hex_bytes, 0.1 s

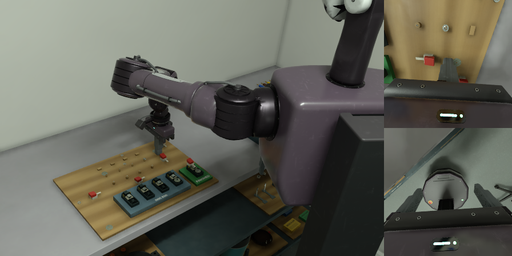R 366 846 1119, 0 100 0, 99 0 15, 110. L -47 867 1210, 0 100 0, -65 0 76, 0. Base. Camera 888, 4 53 85, 100 -8 0

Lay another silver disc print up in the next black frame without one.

8008008008008008000007FD855801800800800FF8800800800
